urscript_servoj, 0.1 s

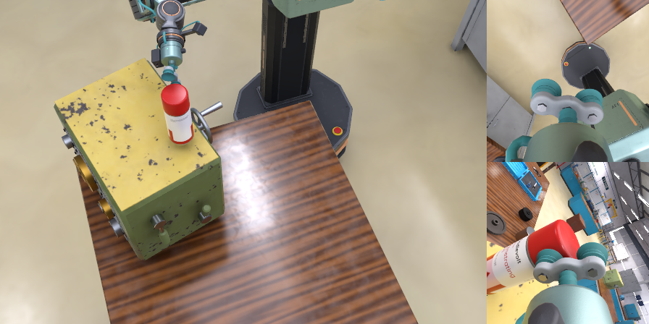R joints 123 78 105 88 59 22 25, 586 -610 1428, 96 -24 -15, 7 -29 95, 0. L joints 165 -12 36 64 23 -96 145, 458 -29 1421, 0 -3 -100, -76 -65 2, 40. Torso joints 718. Camera 1464 -715 2539, -48 15 -86, 32 95 -1
servoj([2.1444, 1.3549, 1.8295, 1.5423, 1.0235, 0.3900, 0.4297]) # right
rq_move(255) # right
servoj([2.8729, -0.2169, 0.6291, 1.1173, 0.4088, -1.6704, 2.5303]) # left
rq_move(0) # left
set_torso([0.718])

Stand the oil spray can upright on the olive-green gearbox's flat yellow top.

servoj([2.1698, 1.4444, 1.8322, 1.5208, 1.0018, 0.3296, 0.3539]) # right
servoj([2.8750, -0.2155, 0.6300, 1.1205, 0.4094, -1.6688, 2.5301]) # left
